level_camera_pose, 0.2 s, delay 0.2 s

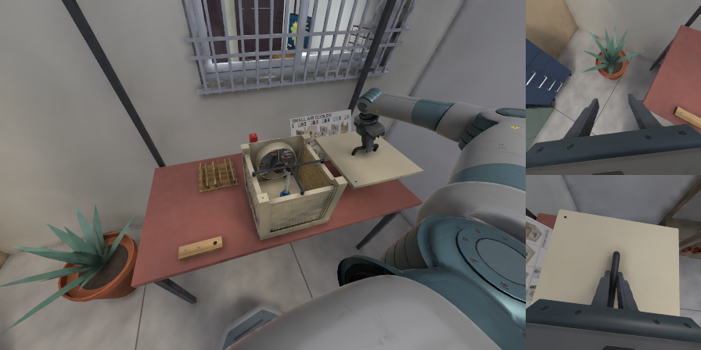R 494 510 668, 39 91 11, 27 0 -96, 16. L -619 403 52, -34 91 26, 61 0 80, 69. Base. Camera 777, 0 72 69, 100 0 0
R623628417539591511527500404016 L345601263466591526561500580069 B500500500

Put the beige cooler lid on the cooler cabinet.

R606598412539591511527500404000 L345601263467591526561500580069
